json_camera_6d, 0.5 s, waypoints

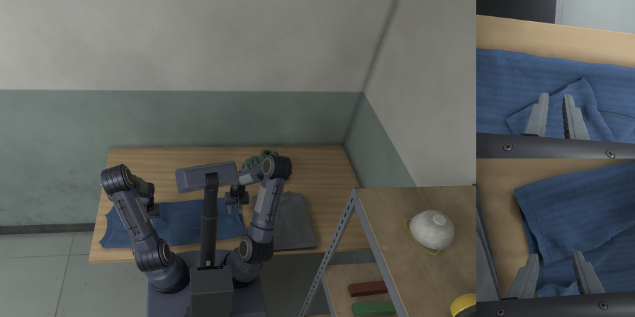R -15 256 1916, -8 71 69, -99 3 -15, 40. L -411 313 1805, -6 81 59, -99 3 -15, 17. Base. Camera 1603, 8 -71 -70
{"right": {"position": [-0.015, 0.256, 1.916], "rotation": [0.126, 0.698, -0.704, -0.989, 0.032, -0.146], "gripper": 0.040}, "left": {"position": [-0.411, 0.313, 1.805], "rotation": [0.137, 0.592, -0.794, -0.989, 0.034, -0.146], "gripper": 0.017}, "base": [0.000, 0.000, 0.000]}

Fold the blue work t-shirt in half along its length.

{"right": {"position": [-0.003, 0.287, 1.890], "rotation": [0.126, 0.699, -0.704, -0.989, 0.031, -0.146], "gripper": 0.042}, "left": {"position": [-0.285, 0.207, 1.899], "rotation": [0.133, 0.651, -0.748, -0.989, 0.036, -0.145], "gripper": 0.042}, "base": [0.000, 0.000, 0.000]}
